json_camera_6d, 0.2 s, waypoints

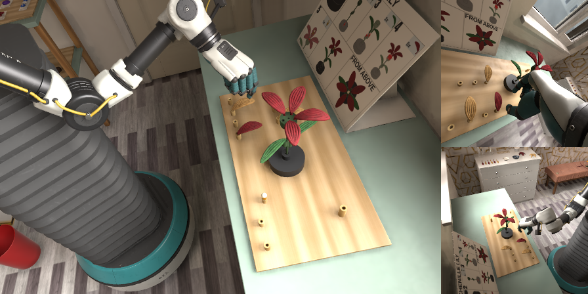R 50 -136 766, 14 62 77, 84 34 -43, 18, tips 15 24 124, 15 70 126, 6 43 74, -10 41 66, -22 39 60. Base. Camera 712, -16 -57 -80
{"arm": {"position": [0.050, -0.136, 0.766], "rotation": [0.529, -0.706, 0.471, 0.837, 0.342, -0.428], "gripper": 0.018, "thumb": [0.015, 0.024, 0.124], "index": [0.015, 0.070, 0.126], "middle": [0.006, 0.043, 0.074], "ring": [-0.010, 0.041, 0.066], "little": [-0.022, 0.039, 0.060]}, "base": [0.000, 0.000, 0.000]}

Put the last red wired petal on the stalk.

{"arm": {"position": [0.050, -0.119, 0.788], "rotation": [0.756, -0.536, 0.375, 0.650, 0.546, -0.529], "gripper": 0.017, "thumb": [0.015, 0.024, 0.124], "index": [0.015, 0.070, 0.126], "middle": [0.006, 0.043, 0.074], "ring": [-0.010, 0.041, 0.066], "little": [-0.022, 0.039, 0.060]}, "base": [0.000, 0.000, 0.000]}
